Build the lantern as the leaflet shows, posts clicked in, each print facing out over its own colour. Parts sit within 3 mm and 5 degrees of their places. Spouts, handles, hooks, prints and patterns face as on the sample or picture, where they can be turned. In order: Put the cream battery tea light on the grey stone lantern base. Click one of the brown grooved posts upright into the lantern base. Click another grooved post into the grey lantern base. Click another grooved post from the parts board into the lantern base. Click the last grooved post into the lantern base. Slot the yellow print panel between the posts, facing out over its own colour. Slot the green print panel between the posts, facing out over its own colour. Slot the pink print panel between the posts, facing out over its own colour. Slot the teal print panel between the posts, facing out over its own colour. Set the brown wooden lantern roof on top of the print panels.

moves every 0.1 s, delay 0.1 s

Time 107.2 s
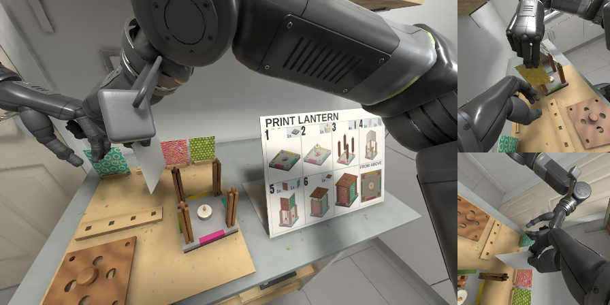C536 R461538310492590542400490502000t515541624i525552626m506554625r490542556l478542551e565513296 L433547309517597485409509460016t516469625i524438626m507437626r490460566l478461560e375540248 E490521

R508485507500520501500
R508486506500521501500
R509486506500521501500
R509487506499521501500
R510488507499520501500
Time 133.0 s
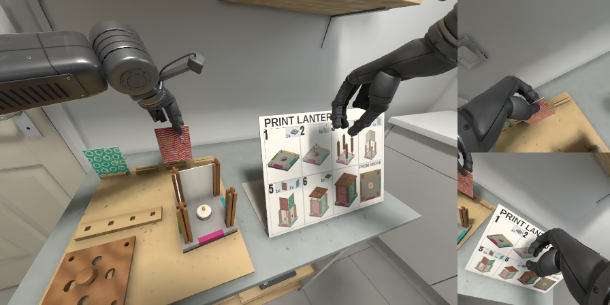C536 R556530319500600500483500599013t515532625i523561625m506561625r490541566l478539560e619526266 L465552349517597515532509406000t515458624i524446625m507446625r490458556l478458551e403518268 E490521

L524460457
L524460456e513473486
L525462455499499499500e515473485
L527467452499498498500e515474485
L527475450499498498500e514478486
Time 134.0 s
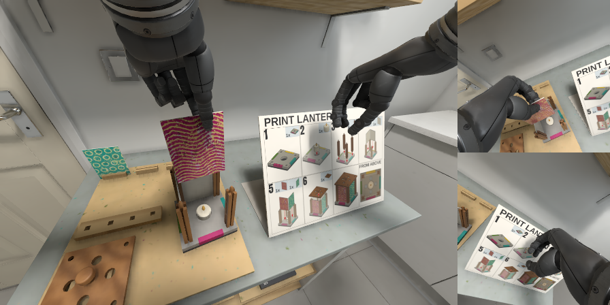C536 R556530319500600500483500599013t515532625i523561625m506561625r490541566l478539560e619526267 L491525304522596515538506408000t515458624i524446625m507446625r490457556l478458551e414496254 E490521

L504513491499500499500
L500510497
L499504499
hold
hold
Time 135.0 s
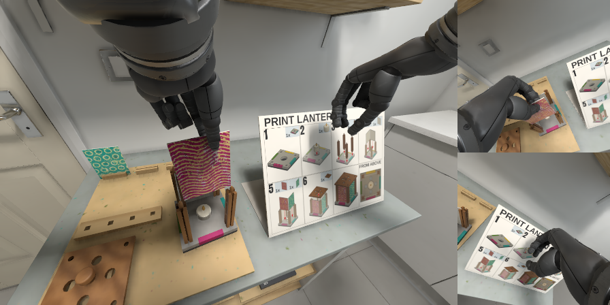C536 R556530319500600500483500599013t515532625i523561625m506561625r490541566l478539560e619526266 L493531300522597514538505408000t515458624i524446625m507446625r490457556l478458551e415496255 E490521

L499504499
hold
hold
hold
L498500499500501500500
L498501499
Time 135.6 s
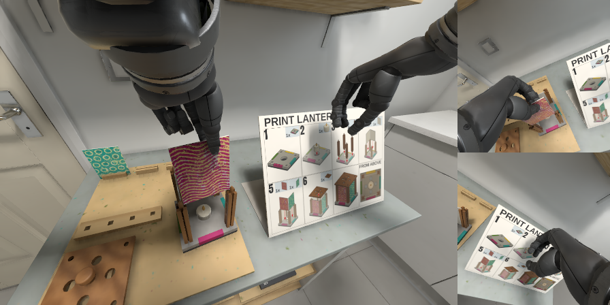C536 R556530319500600500483500599013t515532625i523561625m506561625r490541566l478539560e619526266 L493532300522597514538505408000t515458624i524445625m507446625r490457556l478458551e415497255 E490521

hold
hold
hold
L500501497502501500500
L500503496504502500500
L500504496
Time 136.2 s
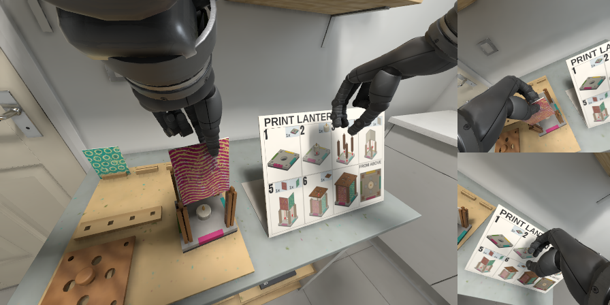C536 R556530319500600500483500599013t515532625i523561625m506561625r490541566l478539560e619526266 L493534300522596515537506407000t515458624i524445625m507446625r490457556l478458551e414497256 E490521

L499503498501500501500
L501504499499500503500
L502504500499500504500
L503504500499500503500
L502504500499500502500
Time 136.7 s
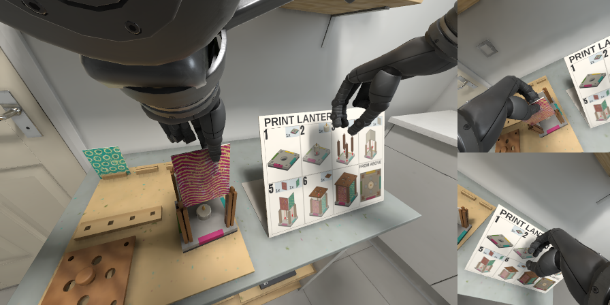C536 R556530319500600500483500599013t515532625i523561625m506561625r490541566l478539560e619526266 L494536300519597516536508407000t515458624i524445625m507446625r490457556l478458551e415497256 E490521

hold
hold
hold
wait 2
L499507499e500499500
L500516499501500500500
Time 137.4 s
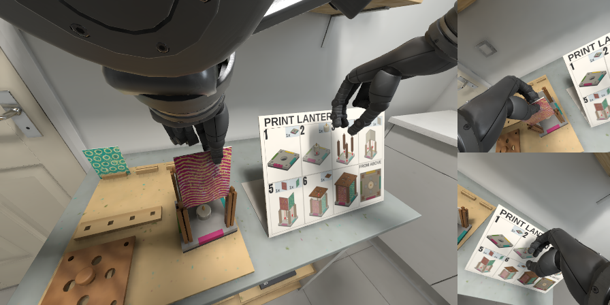C536 R556530319500600500483500599013t515532625i523561625m506561625r490541566l478539560e619526266 L494537300517597515536508407000t515458624i524445625m507446625r490457556l478458551e416497257 E490521

L500526499
L500531498
L499533499
L499534499
L499533498
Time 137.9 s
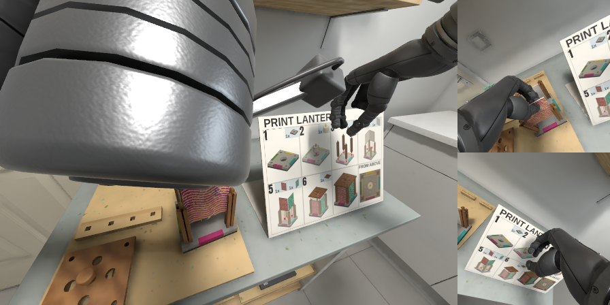C536 R556530319500600500483500599013t515532625i523561625m506561625r490541566l478539560e619526267 L494550301517597515536508407000t515458624i524445625m507446625r490457556l478458551e416500260 E490521

L499534498e504508510
L499528499e504506508
L499521499
L499511499
hold
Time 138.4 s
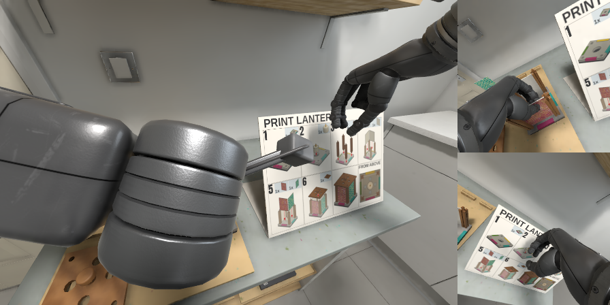C536 R556530319500600500483500599013t515532625i523561625m506561625r490541566l478539560e619526267 L494565301517597515536509407000t515458624i524446625m507447625r490457556l478458551e418504265 E490521

hold
R495497505500501499500 Lt501487495i499504498m498508496
R490494513501503499500 L499499499500501501500t500496499i500501500m499503499
R481490524501505497500 Lt500501500i500499500m501500500
R475487532502507496500 L499498499t500501500i500499500m501499500
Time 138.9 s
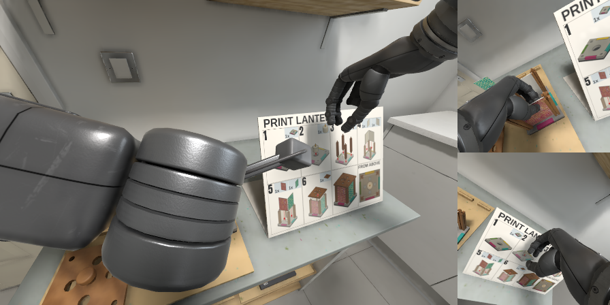C536 R554529323501600500485500599013t515532625i523561625m506561625r490541566l478539560e617524268 L494566301517597516535509407000t515459625i524445626m506446625r490457556l478458551e418504265 E490521

R470485538502508496500 L499491499t500501500i500498500m501498500
R469487541502509496500 L499482499t500502500i500497500m500497500
R469494541502509495500e458480523 L498474499t500506500i500495500m500494500r500501501l500501501
R468502540503509494500e457484522 L495472498t500507499r500501502l500501504
R469514537504509494500e461491521 L483475498499502501500m499496500r500502506l500501503
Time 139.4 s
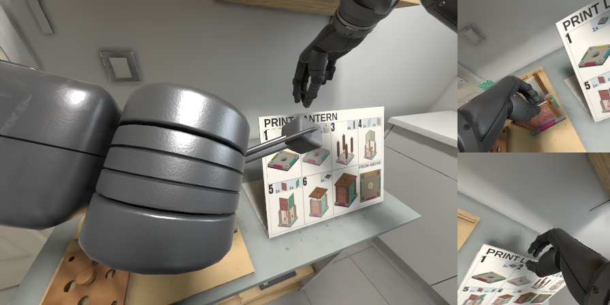C536 R541525342509600501499499600013t515532625i523561625m506561625r490541566l478539560e600513280 L494559300516597515535509407008t515464625i524440625m507441625r490458556l478459552e417502263 E490521

R470525533504509495500e465499522 L470480499497503503500r500501504l501501506
R472535529503509495500e469504521 L455482499496505505500t500501500
R473540525503509496500e472508520 L446482499495506506500r500502503l501501504
R475540521503508496500e472509519 L440482498495506507500r500502503
R478537518503507496500 L439483498495506507500r500501503
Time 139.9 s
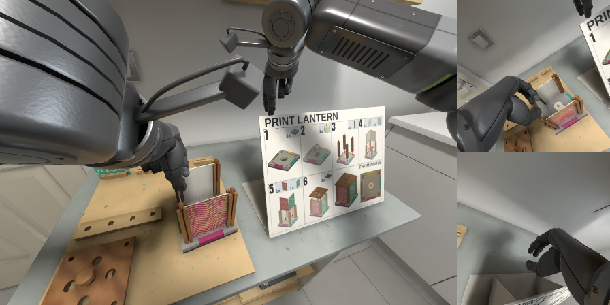C536 R528539357518598504514494599013t515532625i523561625m506561625r490541566l478539560e583512290 L476549300511599509528506404015t515468624i524439625m506438625r490460563l479461559e403504255 E490521

R483528513503506496500 L442484498495506507500e462517473
R489518509502504498500 L447486499495506506500e469516475
R495508504501502499500 L460488499496505505500r500499501
L473492499497503504500r500499501
L487495499499502503500r500499501
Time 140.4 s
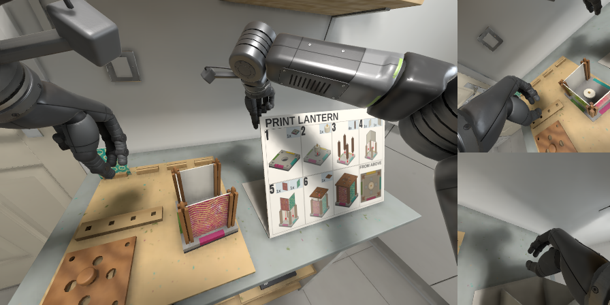C536 R522550363522597505521490597013t515532625i523561625m506561625r490541566l478539560e574516296 L451543300502600501518500402015t515468624i524439625m506438625r490460565l479461559e385512242 E490521

hold
L500499499
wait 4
R502499499 L502499499
hold
R502499499
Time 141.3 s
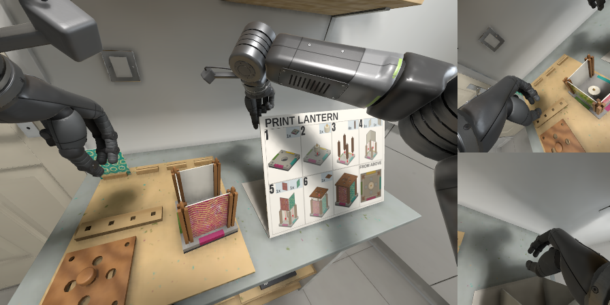C536 R522550363522597505521490597013t515532625i523561625m506561625r490541566l478539560e574516296 L448542300500600500517500402015t515468624i524439625m506438625r490460566l479461559e384513241 E490521

hold
hold
hold
B499501503
B498503514
B496506529
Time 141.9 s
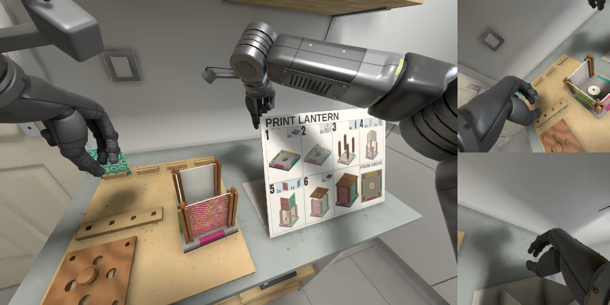C536 R522550363522597505521490597013t515532625i523561625m506561625r490541566l478539560e574516295 L449542300500600500517500402015t515468624i524439625m506438625r490460566l479461559e383513241 E490521

B494508544
B492510555
B491512564
B490514572
B489514575
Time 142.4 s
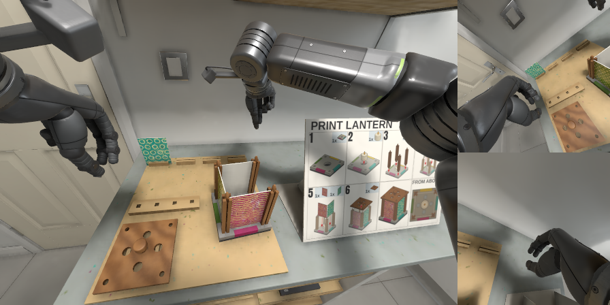C536 R522550363522597505521490597013t515532625i523561625m506561625r490541566l478539560e578516294 L449542299500600500517500402014t515468624i524439625m506438625r490460566l479461559e385513245 E490521

B489514574
B490513571
B491512564
B493510554
B494508541
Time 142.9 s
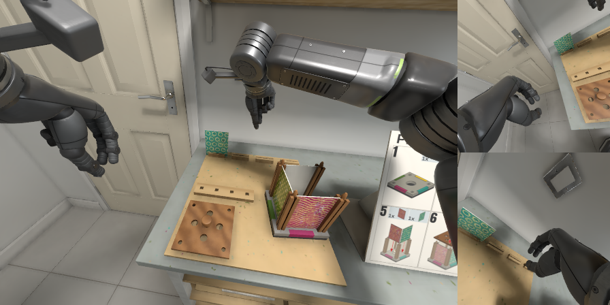C536 R522550363523597505521490597013t515532625i523561625m506561625r490541566l478539560e577516295 L449542300500600500517500401014t515468624i524439625m506438625r490460566l479461559e385513244 E490521

B496505527
B498502512
hold
hold
hold
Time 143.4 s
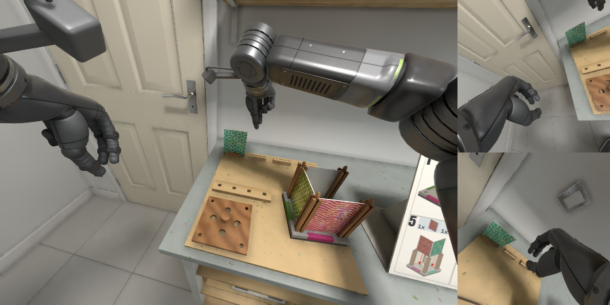C536 R522550363522597505521490597013t515532625i523561625m506561625r490541566l478539560e574516296 L449542300500600500517500401014t515468624i524439625m506438625r490460566l479461559e384513241 E490521

hold
hold
hold
hold
E499500
E484501
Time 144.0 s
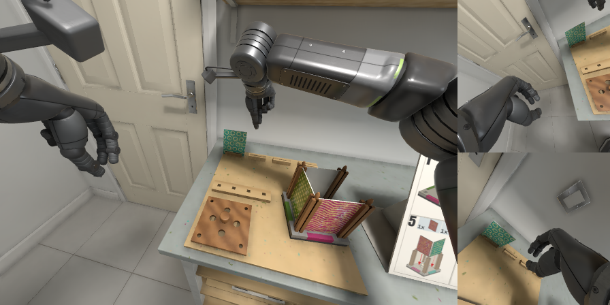C536 R522550363522597505521490597013t515532625i523561625m506561625r490541566l478539560e574516296 L449542300500600500517500402014t515468624i524439625m506438625r490460566l479461559e384513241 E490521

E455504
E421507
E396509
E388509
E399508
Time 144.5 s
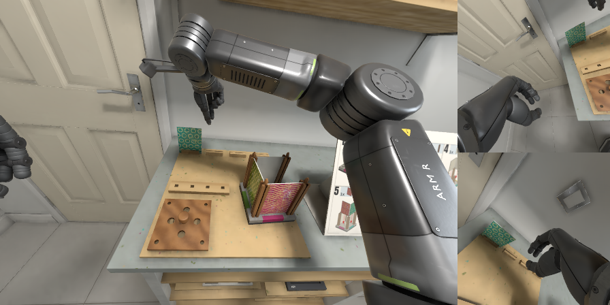C536 R488550365520597511496490599013t515532625i523561625m506561625r490541566l478539560e555516313 L432543285500600500541500409014t515468624i524439625m506438625r490460566l479461559e384513212 E475522

E430506
hold
hold
hold
hold
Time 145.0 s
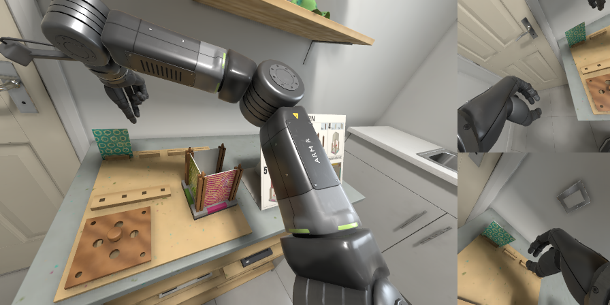C534 R440551352515597517461490591013t515532625i523561625m506561625r490541566l478539560e521517328 L417543258500600500571500430014t515468624i524439625m506438625r490460566l479461559e397514173 E454524

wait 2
R494501501
R485504504
R472508508
R463511511
R459513511
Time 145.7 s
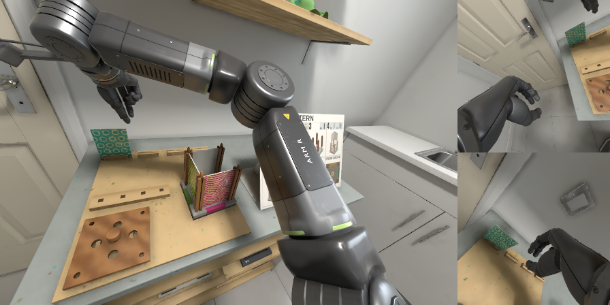C534 R436552353515597517460490591013t515532625i523561625m506561625r490541566l478539560e515518327 L416543258500600500571500430014t515468624i524439625m506438625r490460566l479461559e397514173 E454524

R461514511
R470514509
R480514506
R491514503e489506495
R497515501e496505500
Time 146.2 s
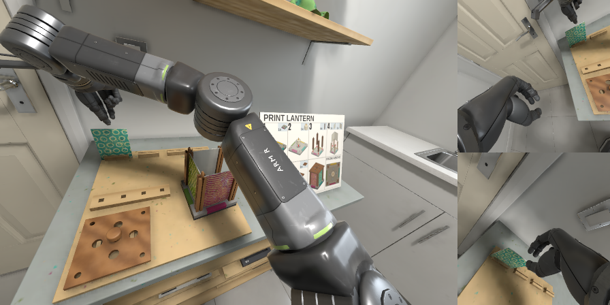C534 R418560359516597517460491591013t515532625i523561625m506561625r490541566l478539560e499525321 L417543258500600500571500430014t515468624i524439625m506438625r490460566l479461559e398514173 E454524

R501509500
hold
hold
hold
R501506500
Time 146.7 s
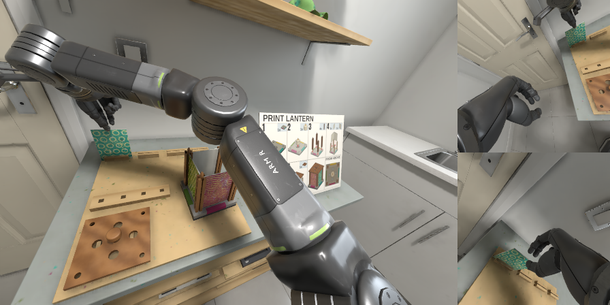C534 R416564359515597517460490591013t515532625i523561625m506561625r490541566l478539560e498526321 L416544258500600500571500430014t515468624i524439625m506438625r490460566l479461559e397514173 E454524

R500513500t500504499i500498500m500498500
R501517500t500506499i500496500m500496500
R501515500t500505500m500495500
R501509500t500503500i500496500m500495500
Rt500503500i500496500m500495500
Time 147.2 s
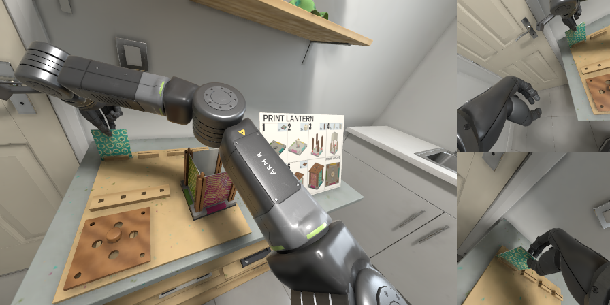C534 R416571359515597517460490591004t515538624i523558625m506557625r490541566l478539560e498529322 L416544258500600500571500430014t515468624i524439625m506438625r490460566l479461559e397514173 E454524

Rt500504500i500496500m500495500
Ri500495500
Rt500501499i500499500m500499499
Rt501507497i499498499m500496498r500500499l501500499
R502499500t501514494i499496497m499494496r500500497l501500497
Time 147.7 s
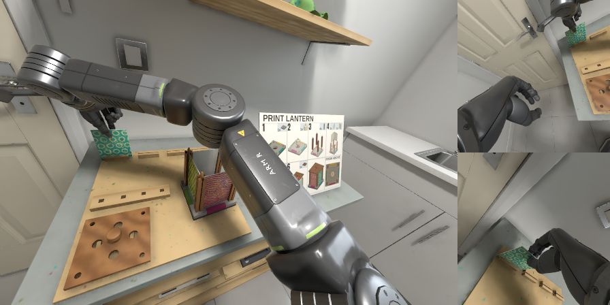C534 R416571360515597517460490591000t515539625i524553626m506553626r490541566l478539560e498530323 L416544258500600500571500430014t515468624i524439625m506438625r490460566l479461559e397514173 E454524

R502498500t502517494i498494497m499492496
R502493500r500500497l501500497
R501487499r500500497l501501497
R501482499r500500497
R501482499r500500497l500500498
